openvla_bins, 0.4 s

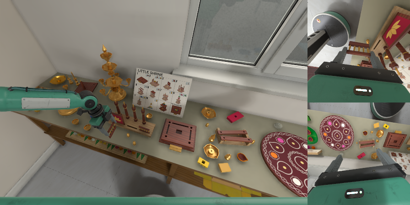R 587 -15 363, 0 68 73, -100 0 0, 110. L -236 137 691, 26 71 66, 25 -71 66, 73. Base. Head 0 47. Camera 774, 0 -68 -73

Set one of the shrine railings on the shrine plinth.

129 128 128 128 128 128 255 129 128 128 128 128 128 146 125 29 124 128 128
